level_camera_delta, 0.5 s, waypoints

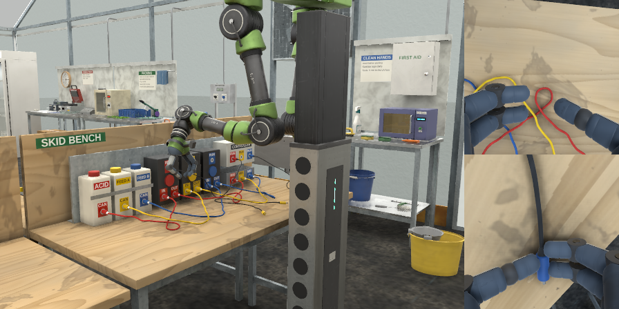R 420 542 2055, 8 100 -2, 100 -8 -3, 4, tips 0 -10 126, 12 10 129, -12 12 130. L -178 343 1596, 19 97 -17, -66 0 -75, 24, tips 0 21 130, 12 -20 130, -12 -20 130. Base. Camera 546, 0 16 99, 100 0 0

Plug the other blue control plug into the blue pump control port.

R441432544511465497496t500513492i500489494m500488493 L500500500500500500499t500500500i500500500m500500501
